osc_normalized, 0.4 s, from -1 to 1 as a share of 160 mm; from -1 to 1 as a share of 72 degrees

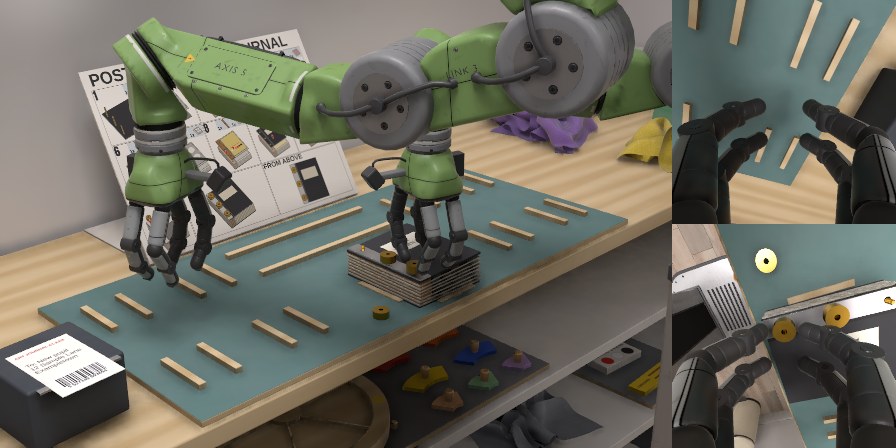R 339 30 72, 0 0 -100, 97 -26 0, 26, tips 18 -21 147, 18 21 146, -18 21 147, -18 -21 146. L 481 330 109, 0 0 -100, -32 95 0, 32, tips 18 24 147, 18 -24 146, -18 -24 147, -18 24 146. Base. Camera -495 939 626, 69 -62 -38, -67 -74 -2

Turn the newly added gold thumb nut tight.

[0.004, 0.003, -0.015, 0.000, 0.001, -0.021, 0.95, 0.000, 0.017, -0.006, 0.000, -0.023, -0.006, 0.000, -0.023, -0.006, 0.000, 0.022, -0.006, 0.000, 0.000, 0.000, 0.000, 0.000, 0.000, 0.49, 0.000, 0.000, 0.000, 0.000, 0.000, 0.000, 0.000, 0.000, 0.000, 0.000, 0.000, 0.000, 0.000, 0.000, 0.000]
